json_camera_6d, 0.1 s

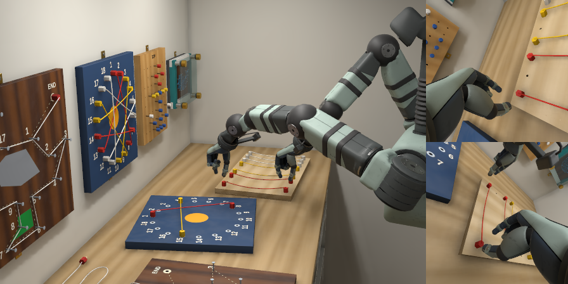R 228 107 1779, 0 96 27, -72 -19 67, 15, tips 13 20 104, 13 58 105, 6 37 62, -8 34 55. L 22 97 1829, 1 96 27, 65 20 -73, 14, tips 12 -21 104, 13 -58 105, 5 -37 62, -8 -34 55. Base. Camera 1482, -1 -96 -27
{"right": {"position": [0.228, 0.107, 1.779], "rotation": [-0.699, 0.194, -0.689, -0.715, -0.188, 0.673], "gripper": 0.015, "thumb": [0.013, 0.020, 0.104], "index": [0.013, 0.058, 0.105], "middle": [0.006, 0.037, 0.062], "ring": [-0.008, 0.034, 0.055]}, "left": {"position": [0.022, 0.097, 1.829], "rotation": [0.756, -0.187, 0.627, 0.655, 0.197, -0.730], "gripper": 0.014, "thumb": [0.012, -0.021, 0.104], "index": [0.013, -0.058, 0.105], "middle": [0.005, -0.037, 0.062], "ring": [-0.008, -0.034, 0.055]}, "base": [0.000, 0.000, 0.000]}

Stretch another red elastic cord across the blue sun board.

{"right": {"position": [0.234, 0.106, 1.786], "rotation": [-0.753, 0.185, -0.632, -0.659, -0.207, 0.723], "gripper": 0.015, "thumb": [0.013, 0.020, 0.104], "index": [0.013, 0.058, 0.106], "middle": [0.005, 0.037, 0.062], "ring": [-0.008, 0.034, 0.055]}, "left": {"position": [0.030, 0.095, 1.838], "rotation": [0.762, -0.186, 0.621, 0.648, 0.198, -0.736], "gripper": 0.014, "thumb": [0.012, -0.020, 0.104], "index": [0.012, -0.058, 0.105], "middle": [0.005, -0.037, 0.062], "ring": [-0.008, -0.034, 0.056]}, "base": [0.000, 0.000, 0.000]}
